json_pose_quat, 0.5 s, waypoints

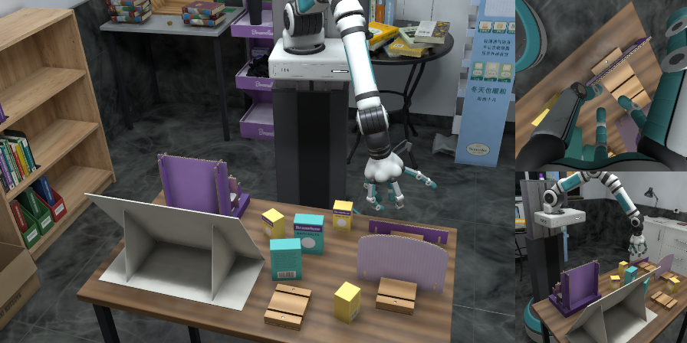R 602 313 129, 1 25 -97, 99 -14 -3, 42, tips 0 -10 147, 110 -36 130, 22 31 147, -23 32 146, -35 -11 147. Base. Camera 1863 261 1035, -81 -21 -54, -21 98 -6
{"arm": {"position": [0.602, 0.313, 0.129], "rotation": [0.092, -0.749, -0.651, -0.084], "gripper": 0.042, "thumb": [0.000, -0.010, 0.147], "index": [0.110, -0.036, 0.130], "middle": [0.022, 0.031, 0.147], "ring": [-0.023, 0.032, 0.146], "little": [-0.035, -0.011, 0.147]}, "base": [0.000, 0.000, 0.000]}

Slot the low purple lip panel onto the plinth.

{"arm": {"position": [0.609, 0.358, 0.078], "rotation": [0.067, -0.745, -0.660, -0.078], "thumb": [0.000, -0.011, 0.147], "index": [0.111, -0.036, 0.129], "ring": [-0.023, 0.032, 0.147], "little": [-0.036, -0.011, 0.147]}}
